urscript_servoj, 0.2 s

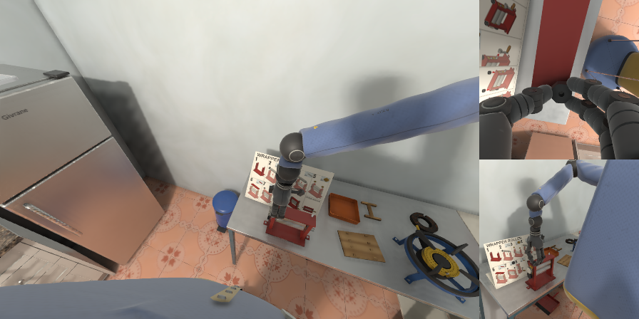R joints 103 15 -119 125 -62 -3 5, 533 17 208, -1 0 -100, -98 -19 1, 17, tips 0 -20 175, 15 20 177, -15 19 177. Torso joints 880. Camera 133 29 879, 66 28 -70, 38 -92 0
servoj([1.7996, 0.2587, -2.0817, 2.1761, -1.0765, -0.0576, 0.0786])
rq_move(226)
set_thumb([0.000, -0.020, 0.175])
set_index([0.015, 0.020, 0.177])
set_middle([-0.015, 0.019, 0.177])
set_torso([0.880])

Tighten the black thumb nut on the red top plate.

servoj([1.7817, 0.2711, -2.0557, 2.1763, -1.1097, -0.0602, 0.4877])
rq_move(251)
set_thumb([0.000, 0.008, 0.160])
set_index([0.015, -0.003, 0.168])
set_middle([-0.015, -0.002, 0.168])
set_torso([0.879])
